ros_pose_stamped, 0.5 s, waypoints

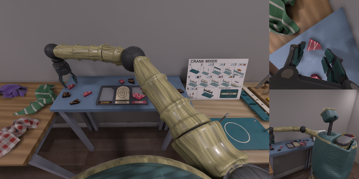R 846 254 53, -1 0 -100, 44 -90 0, 63. Head -16 44. Camera 130 -22 568, 69 -20 -69, -28 -96 0
pose: {position: {x: 0.8460, y: 0.2540, z: 0.0528}, orientation: {x: -0.974, y: -0.227, z: 0.004, w: 0.001}}
gripper: {position: 0.0627}
head: {pan: -0.281, tilt: 0.763}

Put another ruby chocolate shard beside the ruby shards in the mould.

pose: {position: {x: 0.8488, y: 0.2561, z: 0.0479}, orientation: {x: -0.975, y: -0.223, z: -0.001, w: 0.003}}
